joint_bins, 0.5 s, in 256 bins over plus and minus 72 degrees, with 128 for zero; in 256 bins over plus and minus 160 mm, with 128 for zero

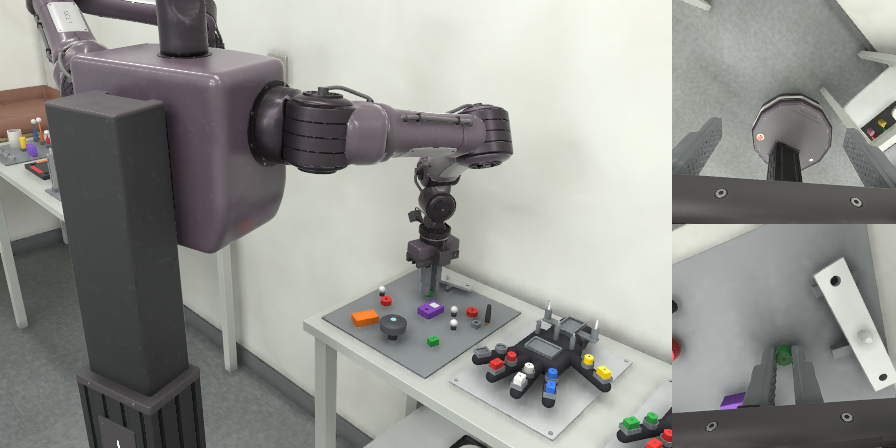R joints 82 35 -115 74 -60 1 72, 529 -240 22, 0 0 -100, 86 -52 0, 14. L joints 147 54 -139 117 -76 27 166, 424 287 314, 0 0 -100, 39 -92 0, 110. Torso joints 799. Base. Camera -679 -684 747, 79 45 -41, 50 -87 1

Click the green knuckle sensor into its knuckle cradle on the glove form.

140 141 131 147 117 127 131 1 128 128 128 128 128 128 128 255 127 128 128 128
